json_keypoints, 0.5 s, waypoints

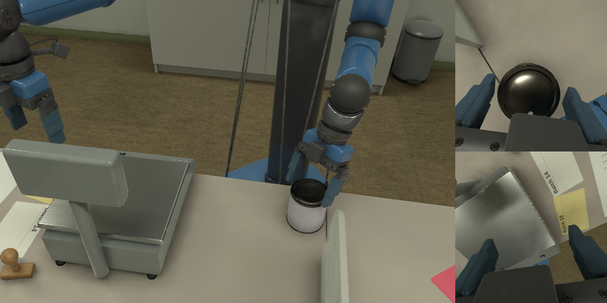R 728 -222 273, 0 0 -100, 0 -100 0, 94. L 454 240 110, 32 -12 -94, -34 -94 0, 90. Camera 1083 389 741, -66 -37 -65, -49 87 1
{"right": {"points": [727.6, -221.9, 392.6, 727.5, -164.9, 272.6, 727.5, -278.9, 272.6]}, "left": {"points": [415.5, 254.1, 223.0, 435.0, 188.2, 110.3, 472.6, 291.7, 110.1]}}

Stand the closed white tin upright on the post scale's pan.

{"right": {"points": [727.5, -221.8, 392.5, 727.5, -164.9, 272.5, 727.5, -278.9, 272.5]}, "left": {"points": [409.6, 255.8, 204.2, 429.1, 189.9, 91.4, 466.8, 293.4, 91.3]}}
